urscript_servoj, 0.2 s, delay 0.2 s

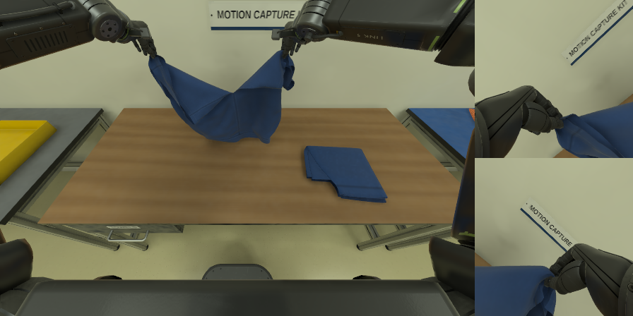R joints 124 29 -120 80 -113 45 -113, 712 -152 1249, 41 0 -91, 91 0 41, 0, tips 13 33 105, 17 45 106, 3 42 106, -10 38 102, -23 40 91. L joints 124 43 -119 77 74 -40 48, 713 274 1249, 41 0 -91, -91 0 -41, 0, tips 13 -33 106, 18 -44 106, 4 -44 106, -10 -38 102, -24 -40 92. Torso joints 777. Base. Head 0 52. Camera 131 1 1440, 62 0 -79, 0 -100 0
servoj([2.1709, 0.5066, -2.1027, 1.3888, -1.9736, 0.7894, -1.9750]) # right
rq_move(255) # right
set_thumb([0.013, 0.033, 0.105]) # right
set_index([0.017, 0.045, 0.106]) # right
set_middle([0.003, 0.042, 0.106]) # right
set_ring([-0.010, 0.038, 0.102]) # right
set_little([-0.023, 0.040, 0.091]) # right
servoj([2.1572, 0.7487, -2.0832, 1.3512, 1.2883, -0.7007, 0.8334]) # left
rq_move(255) # left
set_thumb([0.013, -0.033, 0.106]) # left
set_index([0.018, -0.044, 0.106]) # left
set_middle([0.004, -0.044, 0.106]) # left
set_ring([-0.010, -0.038, 0.102]) # left
set_little([-0.024, -0.040, 0.092]) # left
set_torso([0.777])
set_base([0.000, 0.000, 0.0000])
set_head([-0.0003, 0.9004])

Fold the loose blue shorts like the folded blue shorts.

servoj([2.2306, 0.4740, -2.0504, 1.2795, -1.8194, 0.8402, -2.1476]) # right
set_thumb([0.017, 0.065, 0.087]) # right
set_index([0.016, 0.025, 0.097]) # right
set_middle([0.004, 0.030, 0.100]) # right
servoj([2.2164, 0.7053, -2.0316, 1.2449, 1.4287, -0.7732, 0.6825]) # left
rq_move(254) # left
set_thumb([0.018, -0.070, 0.086]) # left
set_index([0.015, -0.022, 0.096]) # left
set_middle([0.004, -0.034, 0.101]) # left
set_ring([-0.010, -0.039, 0.103]) # left
set_little([-0.023, -0.041, 0.092]) # left
set_head([-0.0015, 0.9002])
